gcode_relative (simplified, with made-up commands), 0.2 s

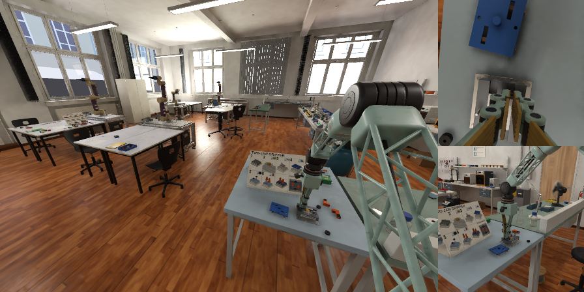R 900 -127 64, 0 0 -100, 99 -15 0, 5. Base. Camera 70 231 761, 90 21 -38, 23 -97 0

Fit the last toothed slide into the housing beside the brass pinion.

G91 G1 X0.0 Y0.0 Z0.0 A0.0 B0.0 C0.0 S33.1
